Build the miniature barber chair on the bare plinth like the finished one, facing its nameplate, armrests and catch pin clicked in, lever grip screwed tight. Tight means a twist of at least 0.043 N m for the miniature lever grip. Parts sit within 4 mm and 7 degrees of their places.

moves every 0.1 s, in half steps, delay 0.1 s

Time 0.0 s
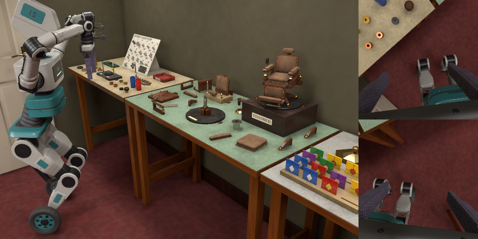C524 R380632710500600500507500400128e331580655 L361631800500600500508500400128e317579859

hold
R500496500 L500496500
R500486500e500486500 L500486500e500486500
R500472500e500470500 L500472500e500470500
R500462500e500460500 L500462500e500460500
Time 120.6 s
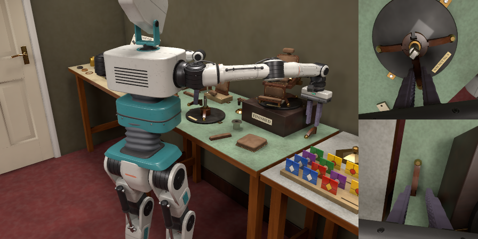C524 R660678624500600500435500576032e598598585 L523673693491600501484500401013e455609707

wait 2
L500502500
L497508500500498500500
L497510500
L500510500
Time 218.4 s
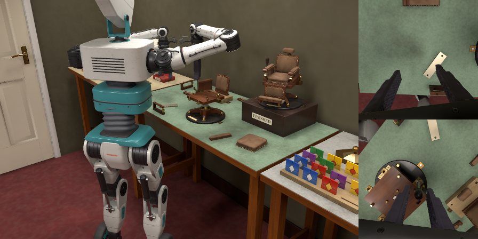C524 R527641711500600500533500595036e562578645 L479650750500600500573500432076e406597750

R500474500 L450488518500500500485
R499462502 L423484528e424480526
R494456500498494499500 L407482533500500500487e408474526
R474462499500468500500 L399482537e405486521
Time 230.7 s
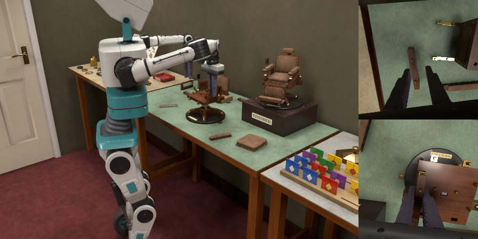C524 R545656677500600501441500581015e524579605 L515672814500600501565501424033e446603786

hold
hold
hold
hold
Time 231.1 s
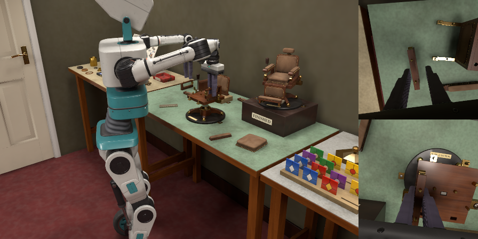C524 R545656677500600501441499581015e524579605 L515672814500600500565501424033e446603786

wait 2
R500504500
hold
R502504501
R500504503
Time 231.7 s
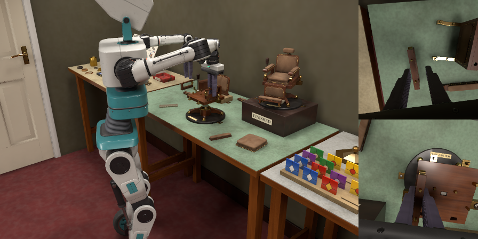C524 R545656677500600501441499581015e524579605 L515672814500600501565501424033e446603786

R499504502
hold
R497504500
hold
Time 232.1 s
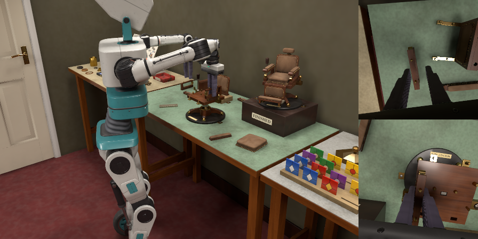C524 R545656677500600501441500581015e524579605 L515672814500600501565501424033e446603786

R498506499
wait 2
R500504500
R500506500
R500508500
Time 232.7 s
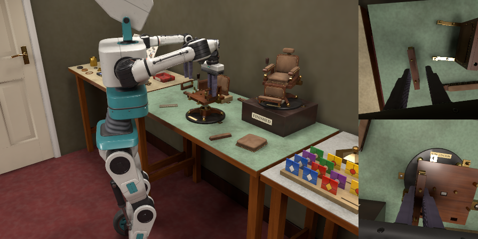C524 R545656677500600501441499581015e524579605 L515672814500600501565501424033e446603786

R499510502
R499514502
R499518502
R499522502
R499526502
R500500500
hold
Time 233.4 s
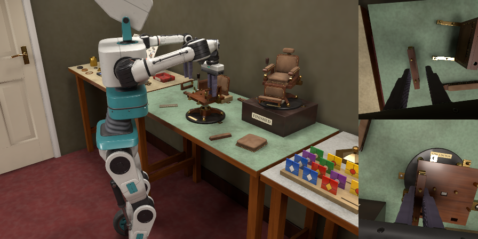C524 R545656677501600501441500581015e524580605 L515672814500600501565501424033e446603786

hold
R500504500
hold
hold
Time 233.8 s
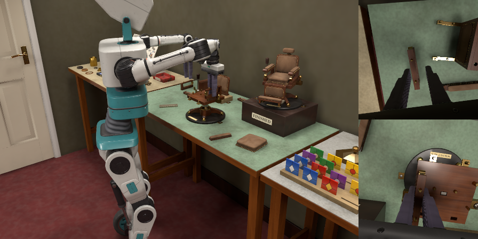C524 R545656677500600501441499581015e524579605 L515672814500600501565501424033e446603786

R498492499
R498484499
R498486499
hold
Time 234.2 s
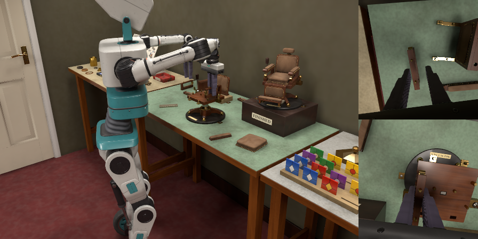C524 R544655677500600501441499581015e524579605 L515672814500600500565501424033e446603786

hold
hold
hold
hold
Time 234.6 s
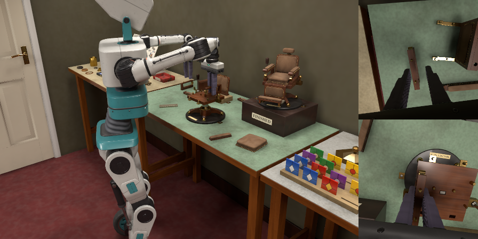C524 R544654677500600501441499581015e524578605 L515672814500600500565501424033e446603786

hold
R495502496
R492504493500498500500
R494504495
hold
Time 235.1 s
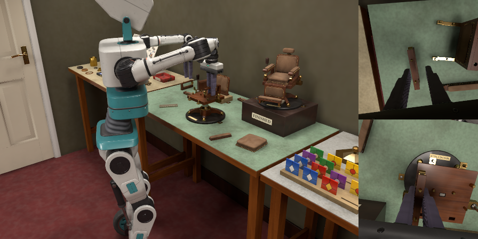C524 R543654676500600501441499580015e524578604 L515672814500600500565501424033e446603786

hold
hold
R500502500
R500506500
R500508500498502499500
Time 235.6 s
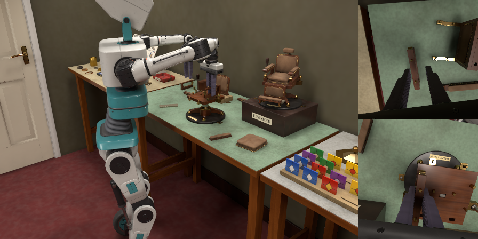C524 R543655676500600501441499580015e524578603 L515672814500600500565501424033e446603786

R500510500
R500510500
R500510500
R500508500
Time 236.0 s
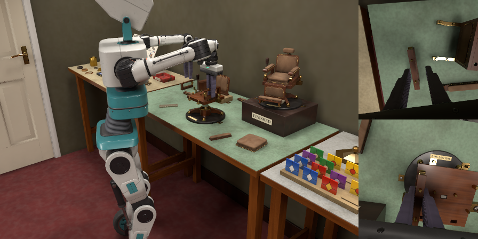C524 R543657676501600500441500581015e524579604 L515672814500600500565501424033e446603786

R500508500
R500508500
R500510500
R500508500
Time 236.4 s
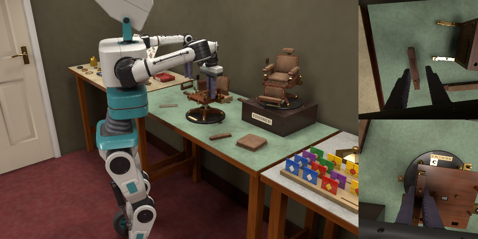C524 R543659676501600500441500581015e524580604 L515672814500600500565501424033e446603786

hold
hold
R500500500
hold
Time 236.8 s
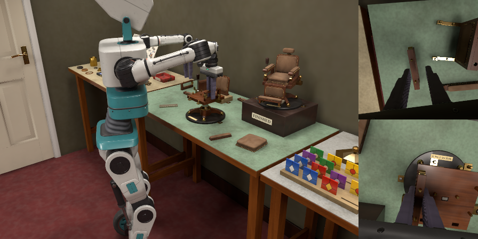C524 R543659676501600500441500581015e525580604 L515672814500600501565501424033e446603786

hold
hold
R500500500500500500510
R500500500500500500509
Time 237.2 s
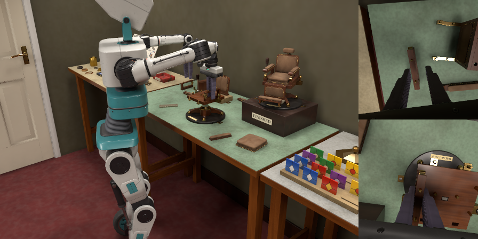C524 R543659676501600500441500581015e525580604 L515672814500600500565501424033e446603786

hold
hold
hold
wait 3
R500488500 L488500505500498500500
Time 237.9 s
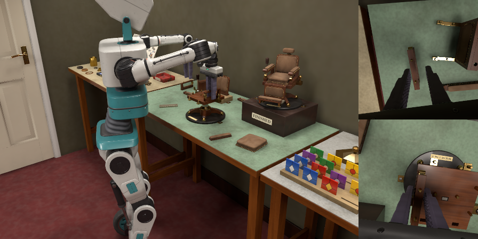C524 R543659676501600500441500581024e525580604 L515672814500600500565501424033e446603786

R500474500 L478502510498496499500
R500460500 L483502507498496499500
R500452500
R500444500 L500500500
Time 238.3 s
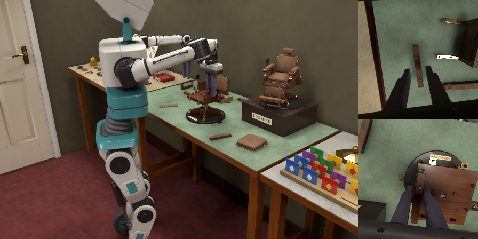C524 R543654676501600500441500581024e524578604 L512672816500600500567500426033e443603787

R502440494500496500519
R519448466500478500500
R537460434499456502540
R545486415499446502540 L501498498
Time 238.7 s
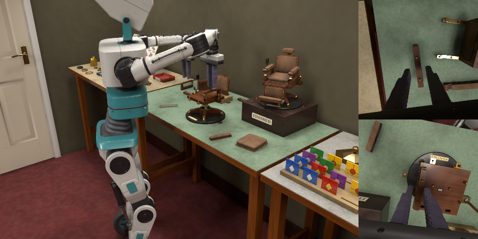C524 R545642673501600501436500577024e523573601 L512673816500600500567500426033e443603787

R548510412500442500540
R545530415500442500540
R545542418497444500540
R544548419497446500524
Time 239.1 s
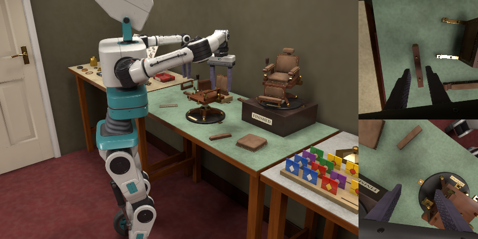C524 R555643654500600501410500543081e524577585 L512672816500600500567500426033e443603787

R543552421500448500523
R543552421500448500500e495528448
R543552421498448499504e494526455
R543552423498448499500e493528459
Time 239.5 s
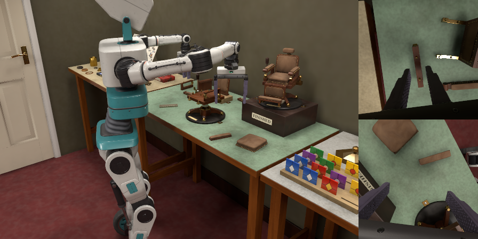C524 R564654636500600501400500504124e524584573 L512672816500600500567500426033e443603787

R543554421500448500500
R543552421500448500500
R543552421498450499500
R543554423498450499500
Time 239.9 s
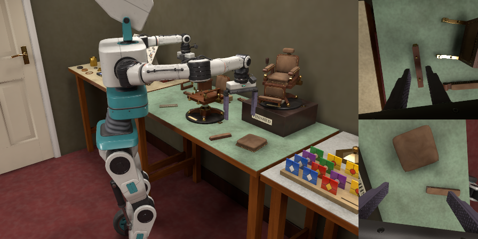C524 R573665619500600501406500465128e522591564 L512672816500600500567500426033e443603787

R540552426500450500500
R533544441500460500500
R523532459498472499500
R511516478498484499500
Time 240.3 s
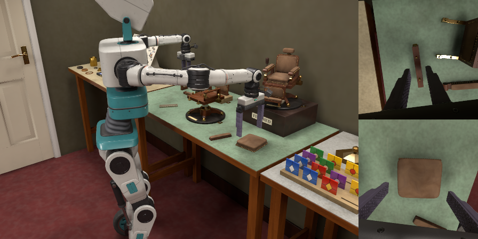C524 R581677603499600501424500435128e521597560 L512672816500600500567500426033e443603787

hold
hold
hold
hold
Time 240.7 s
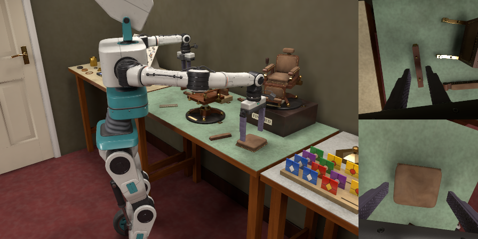C524 R583679600500600500429500430128e521598560 L512672816500600500567500426033e443603787

L500512500
L500526500500502500500
L500540500
L500550500
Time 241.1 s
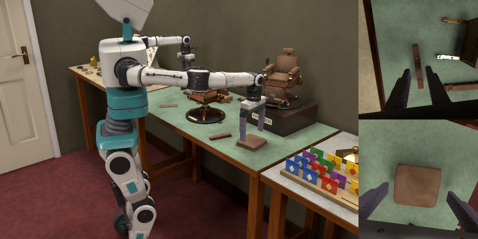C524 R583679600500600500428500430128e521598560 L512675816500600500567500425033e443604786

L500550500
L500544500
L500534500
L500524500
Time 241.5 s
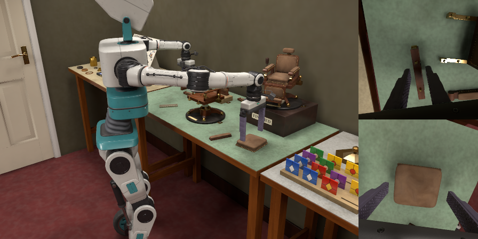C524 R583678600500600500428500430128e521598560 L512685816500600500566500425033e444607786

L500516500
L500508500
hold
hold
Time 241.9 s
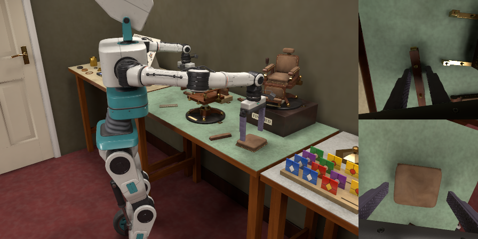C524 R583678600500600500428500430128e521598560 L512689816500600500566500425033e444609786

L500500500500500500467
hold
hold
hold
hold
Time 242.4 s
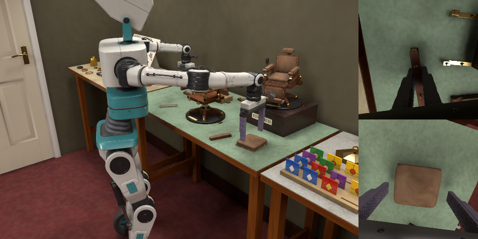C524 R583679600500600500428500430128e521598560 L512689816500600500566500425015e444609786

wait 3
L500486500
L501466496500504500500
L504440474500522500500
L506420447500544500500
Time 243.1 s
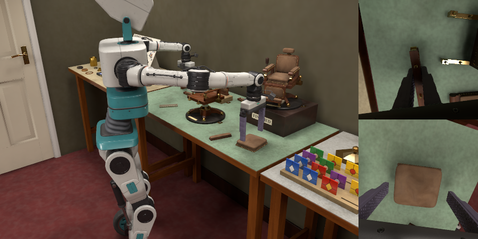C524 R583679600500600500428500430128e521598560 L512686815500600500565500424015e444608786

L509420426502560501500
L511430414500570503500e495474503
L514438408499574502500e500482500
L513440406497576500500e506488500
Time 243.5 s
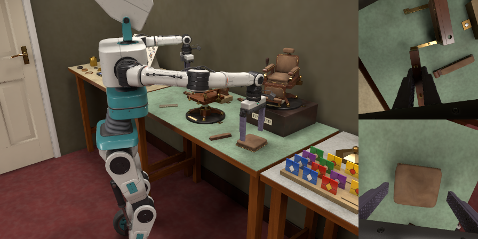C524 R583678600500600500428500430128e521598560 L514670801500600501529501404015e440603787

L512444404499578502500e514486499
L513444403499580502500
L513446403499580502500
L514448401499580502500
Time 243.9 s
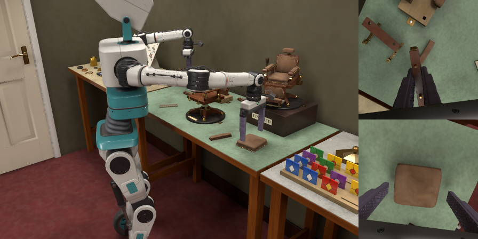C524 R583679600500600500428500430128e521598560 L517657780500600501470501405015e442600787

L513448403499580502500
L512448401499580502500
L513446403498580499500
L513448403498580499500e554476478
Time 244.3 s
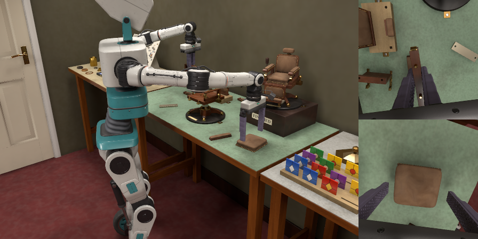C524 R583679600500600500428500430128e521598560 L519645758500600500420500440015e452597784

L514448401499580502500e552452474
L513450400499580502500e552442468
L513454400500580500500e551446462
R500500500 L512462401498580499500e552456458
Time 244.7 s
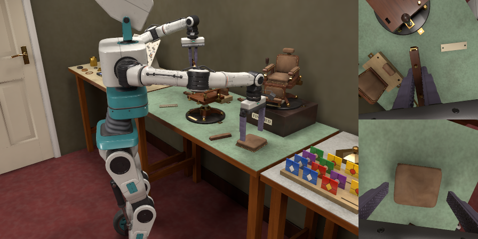C524 R583679600500600500428500430128e521598560 L522634736499600500400499497015e464588778

L514472401497582500500e548452454
L514484401498582499500e548460451
L513506403498578499500
L511532414500572500500
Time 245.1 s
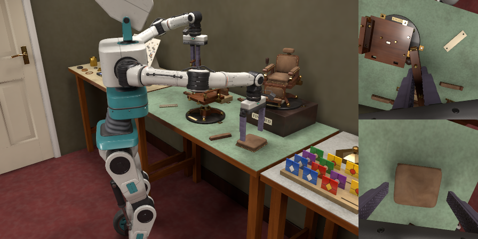C524 R583679600500600500428500430128e521598560 L525627714500600500417499556015e475578767

L508566448500544500500
L502588483
L500586500e498540514
L500574503e498528509
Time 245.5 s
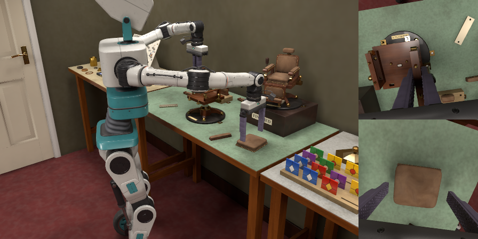C524 R583679600500600500428500430128e521598560 L526640702499600501441499581015e483584762

L500556500
L500538500
L500520500
hold
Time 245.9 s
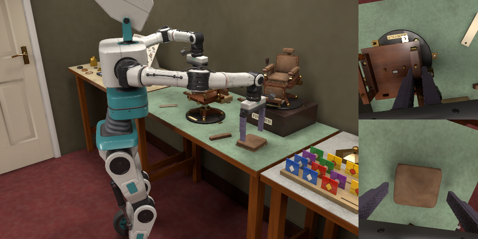C524 R583679600500600500428500430128e521598560 L526653702500600500441499581015e483589763

hold
hold
L499500502
L497504503500502500500
L497510503
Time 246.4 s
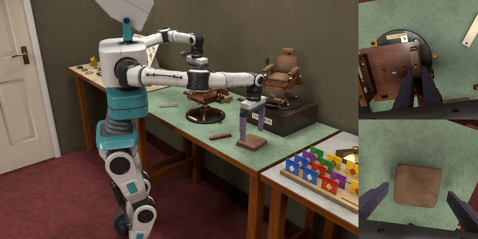C524 R583679600500600500428500430128e521598560 L526654702500600500441500581015e482590763

L499510502
L500510500
L500510500
L500510500
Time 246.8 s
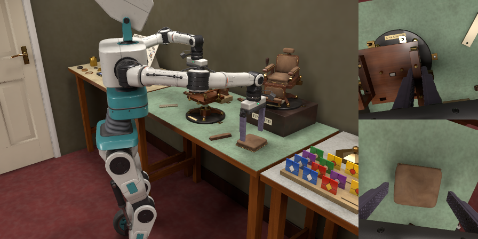C524 R583679600500600500428500430128e521598560 L525656703500600500441499581015e482591764

L500510500
L500510500
L500510500
L500508500
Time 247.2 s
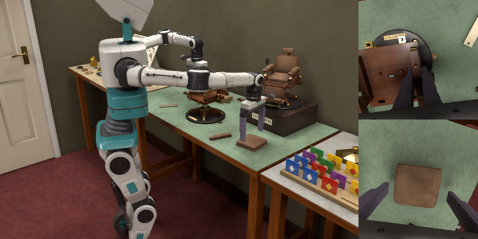C524 R583679600500600500428500430128e521598560 L525659703500600500441500581015e482592764

hold
hold
hold
R503512503500498500500
R505524504
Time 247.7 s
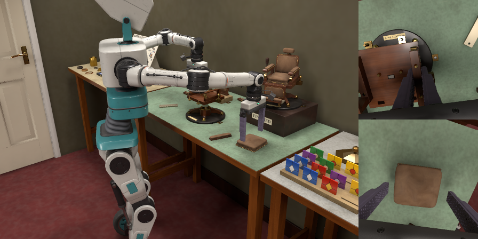C524 R583679600500600500428500430128e521598560 L525659703500600500441499581015e482593764

R503536503
R503542500
R501538498
R500526500
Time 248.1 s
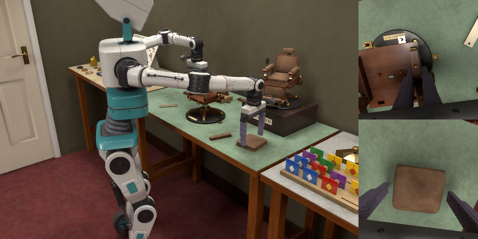C524 R584686601500600500429500430128e521602562 L525659703500600500441499581015e482593764

R499516502 L500500500498500499500
R500508500
R500504500
hold
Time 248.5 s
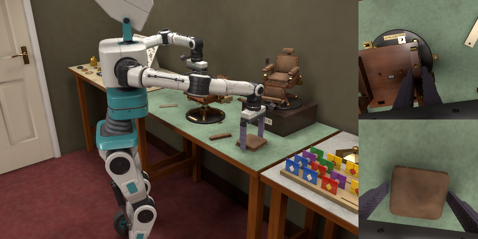C524 R584690601500600500429500430128e522604563 L525659703500600500441500581015e482593764

hold
R500498500500500500460 L500500500500500500510
R500498500500500500460 L500500500500500500509
R500500500500500500460
hold
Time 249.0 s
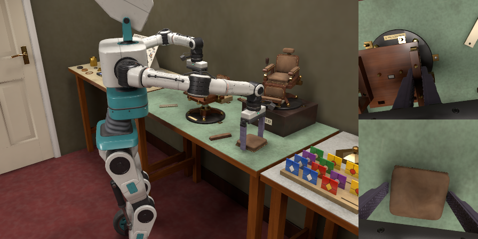C524 R584690601500600500429500430128e522604563 L525659703500600500441500581015e482593764

R500500500500500500460
R500500500500500500490
R500500500500500500490
R500500500500500500490
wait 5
R500486500 L500478500
R499468504 L500454500
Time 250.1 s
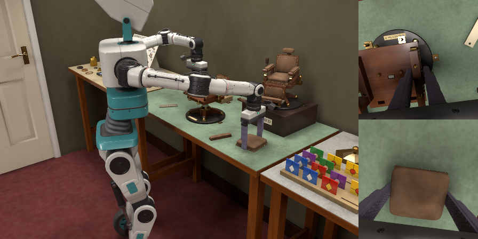C524 R584690601500600500429500430111e522604563 L525659703500600500441500581024e482593764

R486442525e500464494 L500430500
R472424547502502501500 L500416500
R463424563 L500404500
R457436574500504500500 L502404507502498501516e496452489
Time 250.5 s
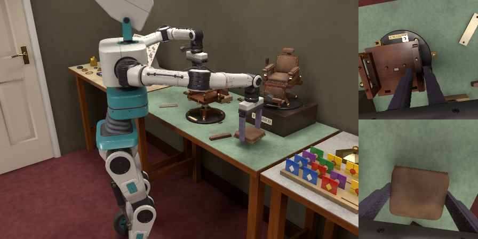C524 R581679606500600500429500430111e521598562 L526645703500600500441500581024e482587764

R456442578500504500500 L507424538502484501500e482462505
R454444580499504502500 L512454574500468500534e466482526
R453444581500504503500 L516488594500460500500
R453446581502504501500 L518512598500458500540
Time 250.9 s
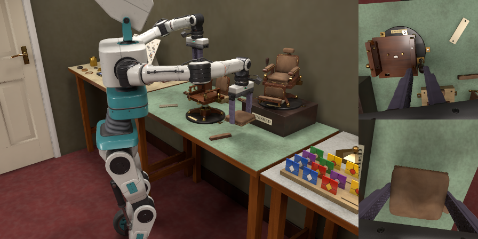C524 R571666623500600500426500432111e523591566 L527629711500600500432500573024e478579765

R456446578 L518524598500458500531
R454444577500504500500 L518530598500460500529
R453444581500504500500 L518534595502460501500
R454446580500504500500e502464555 L518534595502460501517e476514519
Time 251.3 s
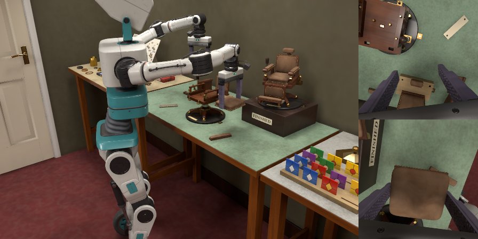C524 R561653640500600500424500434111e524585575 L531633732500600499413500548093e470584773

R454448580502504501500e498464560 L518534595501460498500e476510519
R453450581502504501500 L518534595501460498512
R449460586500504500500 L516534594501460498500
R449472589500504500500 L518534595501460498500
